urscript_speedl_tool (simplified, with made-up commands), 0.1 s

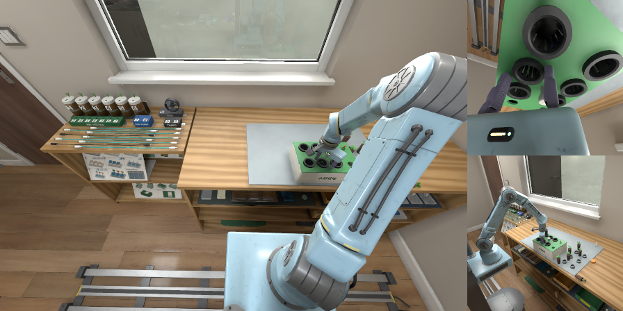R 377 579 457, -1 100 0, -64 0 77, 58. Base. Camera 698, 0 78 63, 100 0 0

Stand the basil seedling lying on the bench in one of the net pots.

speedl(in_tool([-0.002, -0.002, -0.074, 0.00, 0.00, 0.00]), a=5)
rq_move(49)
set_base([0.000, 0.000, 0.00])
